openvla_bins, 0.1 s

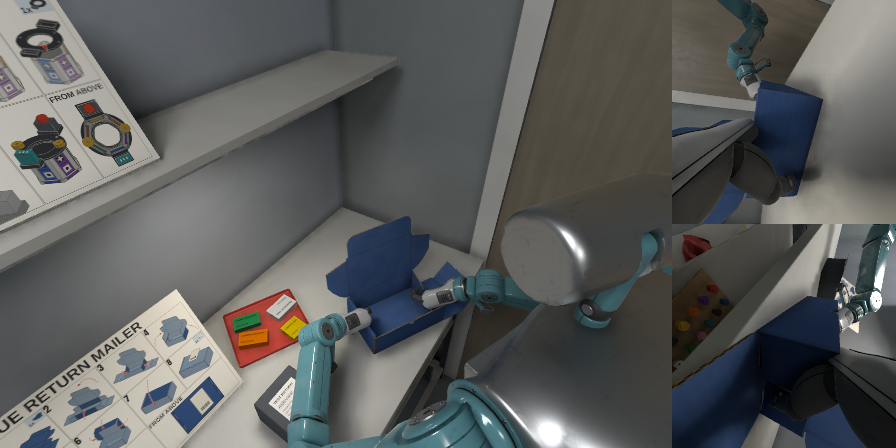R 253 209 1097, -28 -1 96, -90 35 -26, 0, tips 17 38 124, 22 50 126, 5 50 125. L 56 279 1038, -1 24 97, -92 39 -11, 9, tips 11 -37 121, 21 -61 123, 4 -61 124. Base. Camera 881, -6 -79 -61

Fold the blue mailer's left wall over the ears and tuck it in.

128 128 128 128 128 128 0 128 128 128 128 128 128 128 128 128 128 128 129 127 127 128 20 128 128 128 128 128 128 128 128 128 128 128 128
